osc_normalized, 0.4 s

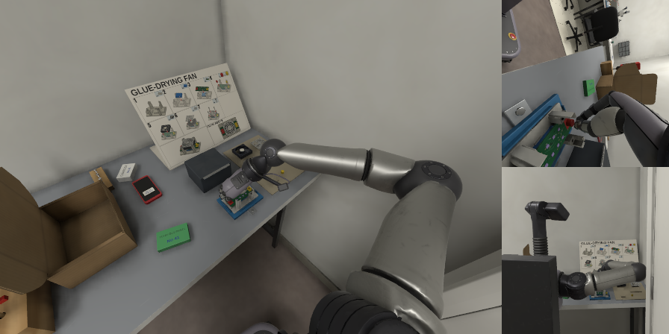R 458 -138 52, 43 16 -89, -26 96 4, 0, tips 12 36 105, 14 44 106, 6 36 58, -8 35 51. Base. Head -27 44. Camera 123 -40 513, 64 -33 -70, -46 -89 0

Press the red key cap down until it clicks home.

[0.002, -0.011, -0.050, 0.000, 0.000, 0.000, 1.00, 0.000, 0.014, -0.006, 0.004, -0.011, 0.000, 0.000, 0.000, 0.000, 0.000, 0.000, 0.000, 0.000, 0.000, 0.000, 0.000, 0.000]
